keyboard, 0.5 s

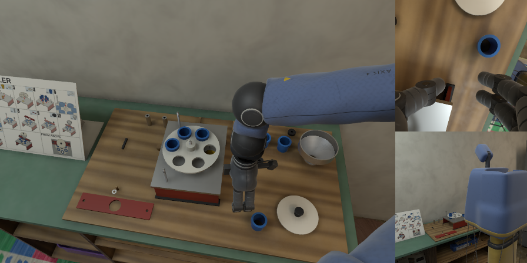R 89 766 362, 0 100 0, 4 0 -100, 47, tips 0 -36 177, 15 34 178, -15 34 178. Camera 907, -3 79 61, 100 4 0

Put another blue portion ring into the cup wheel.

> d53 f29 s45 q1 x1
